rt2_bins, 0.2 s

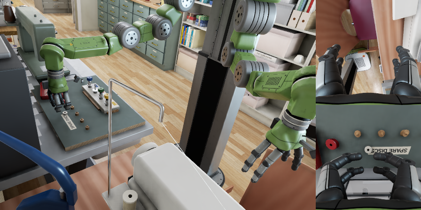R 664 -211 56, 1 0 -100, 1 100 0, 22, tips 19 -20 130, 18 18 129, -18 18 129, -18 -19 129. L 333 527 181, 0 0 -100, 96 -28 0, 126, tips 18 74 147, 18 -74 147, -18 -74 147, -18 74 147. Base. Camera 904 660 625, -58 -63 -52, -78 61 12

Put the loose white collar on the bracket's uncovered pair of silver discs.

0 128 128 127 128 128 128 209 128 129 128 128 129 128 128 128 128 128 128 128 128 128 128 128 128 128 0 128 128 128 128 128 128 128 128 128 128 128 128 128 128 128
